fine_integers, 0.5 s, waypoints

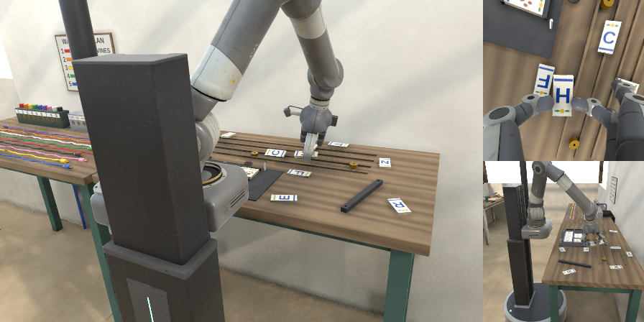R 498 -137 923, 13 22 -97, 97 19 17, 27, tips 0 -28 158, 30 95 176, 0 22 160, -30 96 176. Base. Camera -602 -505 1382, 80 46 -38, 47 -88 -6
49811,-13661,92273,-19295,-23924,-3943,2682,0,-2763,15777,3035,9533,17617,0,2249,16042,-3034,9576,17611,0,0,0

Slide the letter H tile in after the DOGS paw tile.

42022,-4340,91221,-4469,-29070,-3417,1213,0,-2272,15570,3034,9559,17562,0,1548,15742,-3034,9535,17630,-13,-1,2
